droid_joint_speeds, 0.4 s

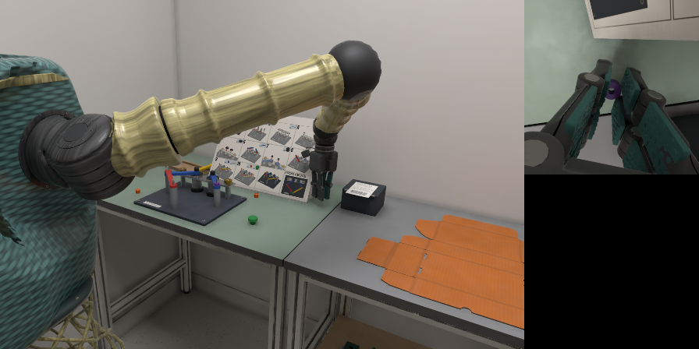R joints 123 51 34 91 -68 -62 -33, 781 -471 48, 0 0 -100, 84 -54 0, 13. Torso joints 567. Base. Camera -446 -786 563, 86 37 -34, 41 -91 3

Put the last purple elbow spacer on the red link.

[0.30, 0.05, -0.04, 0.57, -0.13, -0.04, 0.48, 1.00, -0.002, 0.000, 0.000, 0.002]
